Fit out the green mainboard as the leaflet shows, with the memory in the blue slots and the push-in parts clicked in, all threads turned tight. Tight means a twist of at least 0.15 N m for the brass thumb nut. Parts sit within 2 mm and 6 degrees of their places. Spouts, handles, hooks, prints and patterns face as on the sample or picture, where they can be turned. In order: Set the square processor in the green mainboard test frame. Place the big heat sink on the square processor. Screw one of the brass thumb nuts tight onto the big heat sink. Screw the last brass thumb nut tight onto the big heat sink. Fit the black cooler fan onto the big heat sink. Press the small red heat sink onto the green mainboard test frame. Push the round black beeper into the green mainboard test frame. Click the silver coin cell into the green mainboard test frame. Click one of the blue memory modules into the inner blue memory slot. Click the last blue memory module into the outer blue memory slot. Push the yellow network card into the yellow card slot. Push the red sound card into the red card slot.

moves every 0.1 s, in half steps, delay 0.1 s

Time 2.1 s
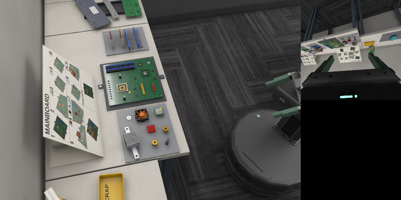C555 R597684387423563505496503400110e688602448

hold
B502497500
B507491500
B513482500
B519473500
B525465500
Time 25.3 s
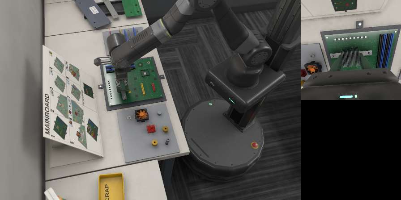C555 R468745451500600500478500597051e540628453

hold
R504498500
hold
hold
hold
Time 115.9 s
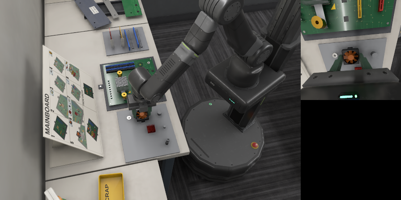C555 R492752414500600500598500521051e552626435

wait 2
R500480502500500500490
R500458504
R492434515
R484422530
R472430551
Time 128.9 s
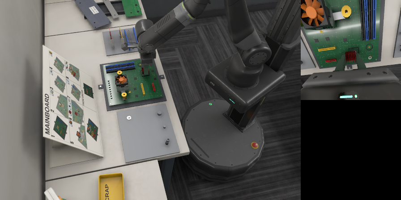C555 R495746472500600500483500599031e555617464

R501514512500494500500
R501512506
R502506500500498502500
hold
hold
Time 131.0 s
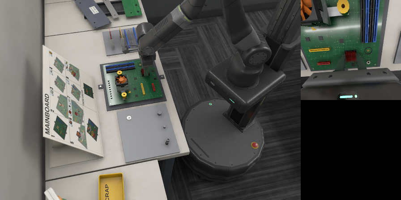C555 R494752474499600500478500598031e550619465

R504538499
R504538500
hold
hold
R504524499
R504510499
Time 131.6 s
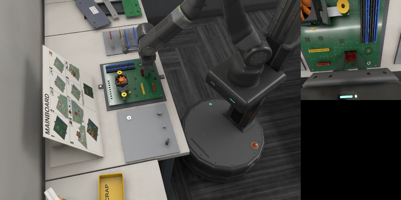C555 R494752474499600500478500598031e550620465

R504504500
R504500500
R504498500
R504496500
hold
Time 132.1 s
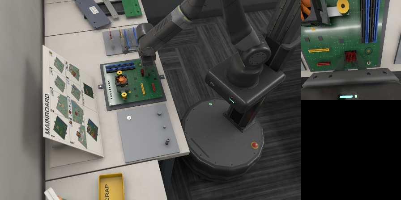C555 R494752474499600500478500598031e550620465

R504494499500500498500
hold
hold
R504496500500500498510
R504496500500500498509
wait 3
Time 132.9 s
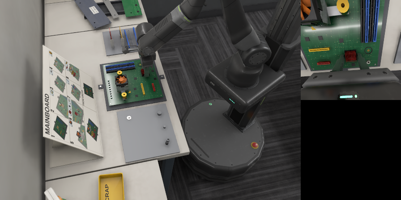C555 R494752474500600500478500598040e550620465

R502498498
hold
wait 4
R502480498
R503458492500502500500
R510444469500508502500
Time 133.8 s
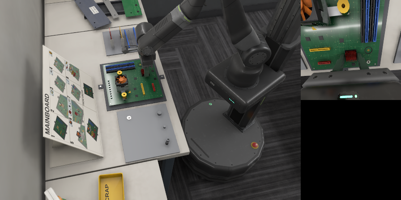C555 R494750474500600500478500598040e551619465

R517444442500512500497
R524458418500516500500
R526476404500520500500
R527490398500522500500
R527498398498522500496
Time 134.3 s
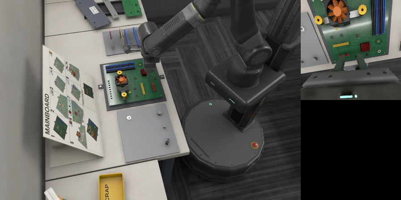C555 R499738457500600501491499600037e563613458

R526500400498522500500
R526498400498522500500
R527498398498522500500
R527500398500522500496
R526500400500522500500
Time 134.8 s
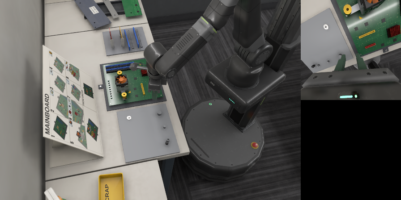C555 R507738425500600500515500599029e568613444

R524500400498522500500
R526500400498522500500
R526500402498522500497
R523502410498520500500
R522506420498516500500
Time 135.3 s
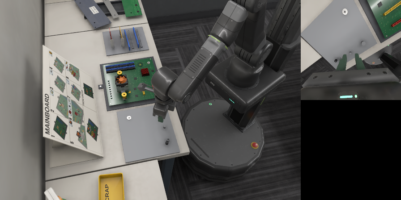C555 R513738400500600501533499594026e571616434

R518512436498514500500
R514516449500512500500
R508520465500508500500
R507520477498504500500
R503516490498502500500
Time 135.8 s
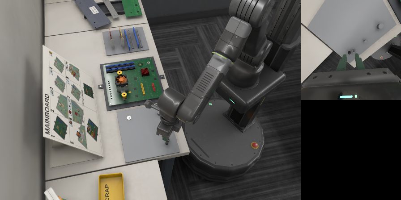C555 R517742383500600501545499589026e571621424

R502512498
R502506500
hold
hold
hold
hold
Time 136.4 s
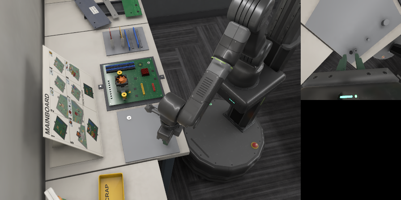C555 R517745381500600500546500589026e570622422

hold
R500500504
hold
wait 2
R502514502
R502532502
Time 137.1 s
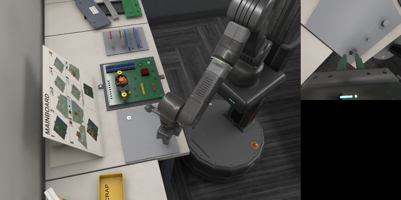C555 R517746382500600500546500589026e570622422

R500536502
R502530502
R502516502
hold
hold
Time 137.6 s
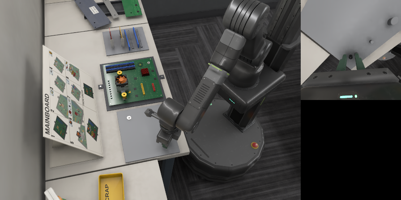C555 R517753382500600500546500589026e567626419

R502498502500500502481
hold
hold
R500498500
hold
hold
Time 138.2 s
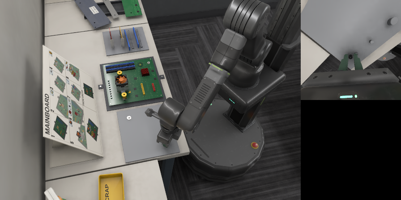C555 R517753382500600500546500589011e567626419

hold
hold
R501478504
R499456510
R493444537
R490446567
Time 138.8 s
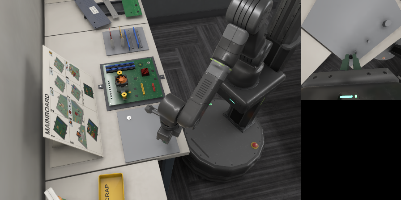C555 R517745385500600500546500589011e570621424

R485460589
R484478601
R483492605
R483498607
R483498607
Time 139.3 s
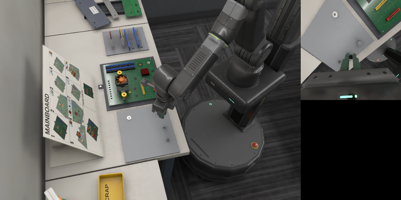C555 R512740412500600499546501589011e570614440

R483498605
R483500605
R483500605
R485498605
R483498605
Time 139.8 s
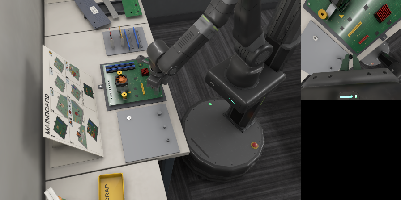C555 R507740438500600499546501589011e568612450

R483500605
R483500605
R483498605
R483500603
R484504595
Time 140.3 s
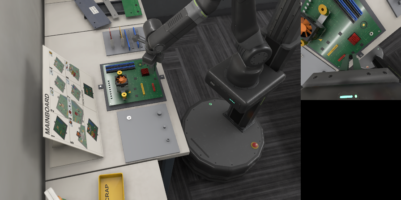C555 R502740468500600499546501589011e564612462

R485508585
R489514569
R493520554
R495522538
R497522524
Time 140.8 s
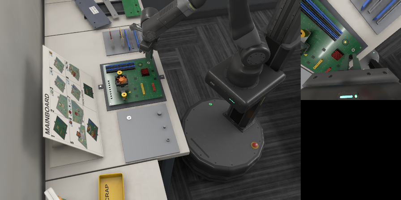C555 R499744488500600500546500589011e558615471

R499518510
R502512502
R502506500
hold
hold
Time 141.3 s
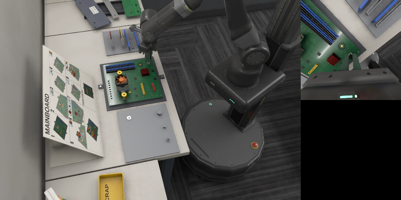C555 R498748490500600500546500589011e554617473

R502498498
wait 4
R502498498
R502498496
hold
hold
hold
R504506499
R504514499
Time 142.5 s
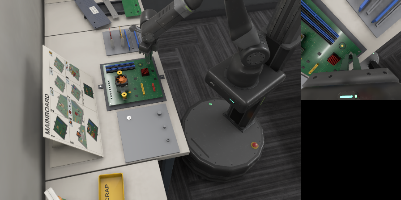C555 R498748490500600500546500589011e553617473

R502516500
R502514500
hold
hold
hold
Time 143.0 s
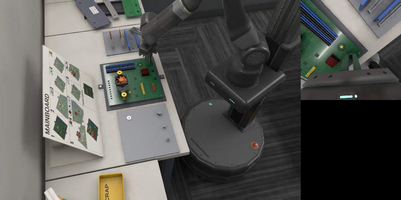C555 R498751490500600500546500589011e551618473

hold
R502512498
R502520498
R502522498
hold
hold
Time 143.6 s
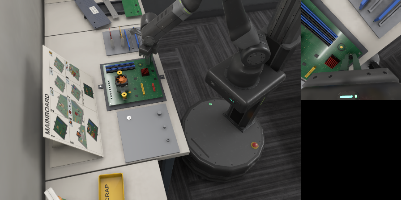C555 R498752490499600500546500589011e551619473

R502514498
R502508498
R502504498
R502500498
R502498498
R502496498
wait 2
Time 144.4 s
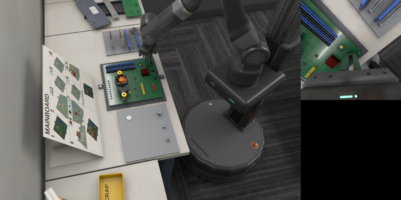C555 R498752490500600500546500589011e551619473

R502496498500500500510
R502496500500500500509
hold
hold
hold
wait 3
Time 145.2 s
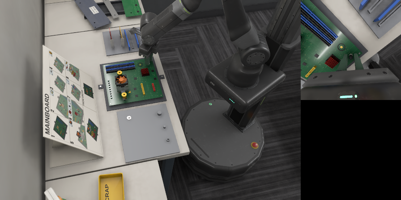C555 R498752490500600500546500589020e551619473

R502480496
R501460490
R494454463500498500500
R484460436500496500503
R478472415500494500500
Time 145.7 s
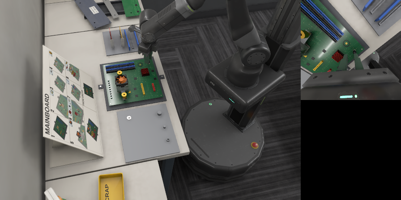C555 R497744484500600500545500589020e556616471

R477484407500494500505
R476494404500494500500
R478498405498494500500
R476498402498494500500
R478500403500494500503
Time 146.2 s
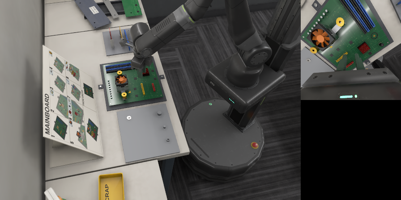C555 R490741458500600500540500592025e556616459

R478500405500494502500
R478498405498494502500
R478498405498494500500
R477502408498494500503
R480506417500494500500
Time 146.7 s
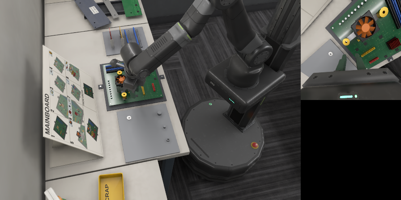C555 R483741431500600500534500594031e552621447

R483508427500494500500
R485512440
R490516454498498502500
R494520469
R496522481500498500500
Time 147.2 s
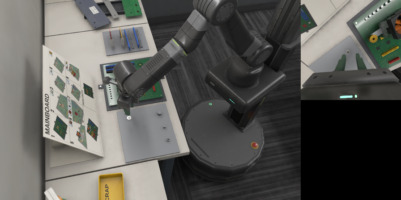C555 R478745414500600500531500595031e548628436

R499518490
R500510496
R502504500
hold
hold
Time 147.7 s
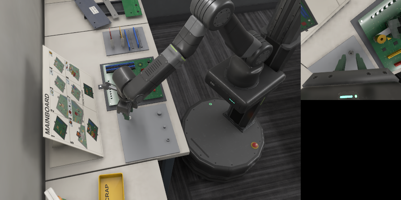C555 R478748412500600500530500595031e546631434

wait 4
R502498502
hold
R502500502
hold
hold
R502512500
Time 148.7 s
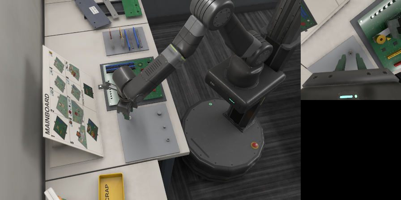C555 R478749412500600500530500595031e546631434

R502526500
R502528500
R502522500
R502512502
hold
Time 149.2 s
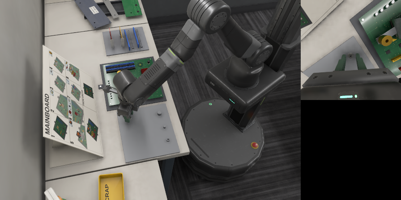C555 R478754412500600500530500595031e544633433

hold
R502498500500500502483
hold
hold
hold
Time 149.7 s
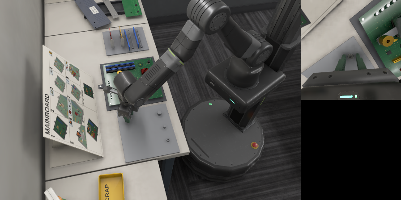C555 R478755412500600500530500595031e544634433

hold
R502500500500500500492
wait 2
R502480500498500500504
R501458504
R504434515500500500500
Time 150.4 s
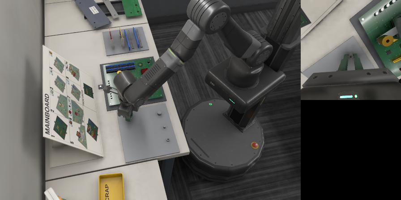C555 R478752412500600500530501595018e545631434

R506422529
R508426551
R511438572
R514460586500502500500
R515480594
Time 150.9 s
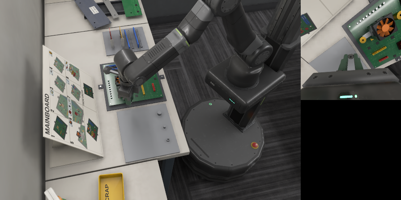C555 R479735423500600500530501595019e553622443

R514492598502502498500
R514496598
R516498599
R516500599500502500500
R516498599
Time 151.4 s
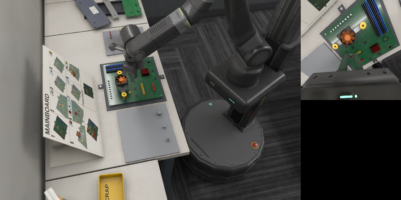C555 R483733450500600500531500595019e556617456

R516500599
R514510596502502500500
R513520590
R513532576
R511542558
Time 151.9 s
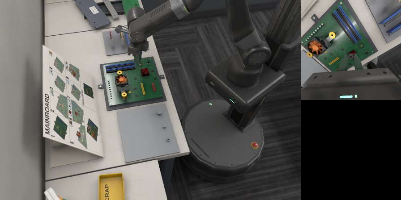C555 R487736480500600500533500594019e555616469

R507546537
R505544523
R505538511
R503530504
R502520500
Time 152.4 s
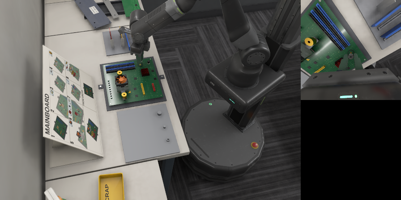C555 R488747487501600500533500594019e549620472

R502512500
hold
hold
hold
hold
R502500498
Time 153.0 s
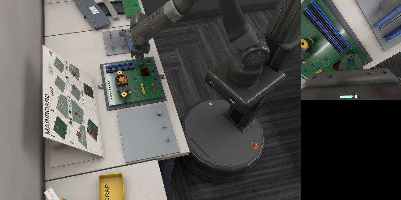C555 R488751488500600500533500594019e546622472

hold
R502498498
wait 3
R502504498500502502500
R502508498500504502500
R502510498
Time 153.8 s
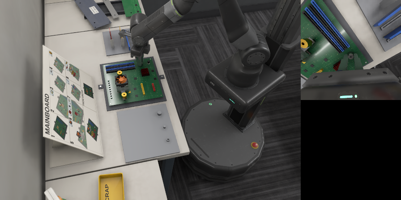C555 R488751487500600500534500594019e546622472

R502508500
R502504500
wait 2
R504502500500500500510
R504502500500500500506
hold
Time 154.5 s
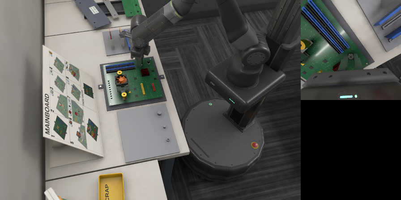C555 R488753487500600500535500594019e545623472

hold
hold
hold
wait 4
R502490500
R502484500500500500490
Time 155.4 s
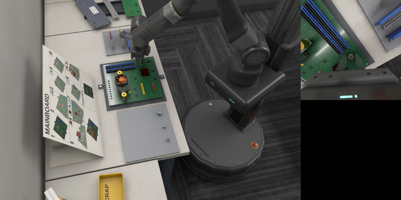C555 R488753487500600500535500594025e545623472

R502486500500500500475
hold
R502500498
hold
hold
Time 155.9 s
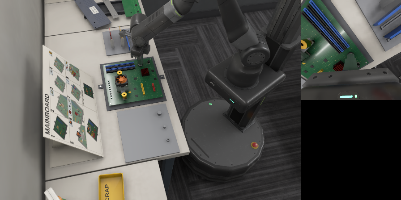C555 R488751487500600500535500594000e546622472

hold
R502506500
R502516500
R502518498
R502524498
R502532498
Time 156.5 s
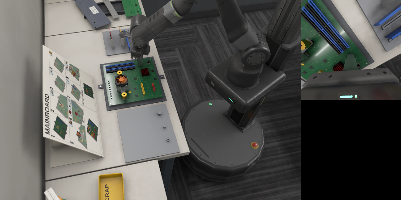C555 R488753487500600500535500594000e545623472

R502540498
hold
hold
R502522500
R502498500
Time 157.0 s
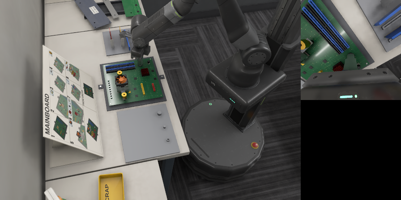C555 R488753487499600500535500594000e545623472

R501464510500506498500
R499430522500514500510
R499430538500524502507
R496452550500532500509
R493472556500536500500
